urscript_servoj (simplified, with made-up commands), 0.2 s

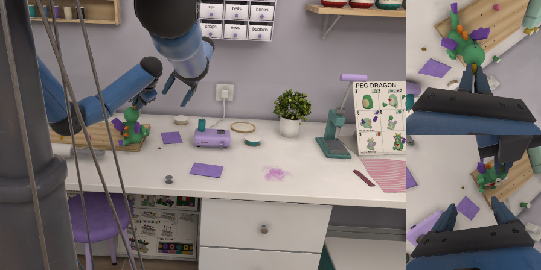R joints -8 55 41 29 -105 21, 659 -29 203, -24 45 -86, 18 89 41, 79. L joints -28 22 92 -38 -99 -7, 597 96 178, 44 45 -78, 25 77 59, 11. Torso joints 676. Base. Camera -530 -437 626, 88 21 -42, 25 -97 4
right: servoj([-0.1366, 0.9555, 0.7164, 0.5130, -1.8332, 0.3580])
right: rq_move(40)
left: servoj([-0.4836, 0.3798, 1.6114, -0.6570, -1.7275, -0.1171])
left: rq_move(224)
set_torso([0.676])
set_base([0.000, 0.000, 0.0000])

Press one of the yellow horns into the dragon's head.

right: servoj([-0.1365, 0.9550, 0.7175, 0.5130, -1.8337, 0.3584])
left: servoj([-0.4785, 0.3737, 1.6082, -0.6543, -1.7161, -0.1148])
left: rq_move(255)
set_base([0.000, 0.000, -0.0005])
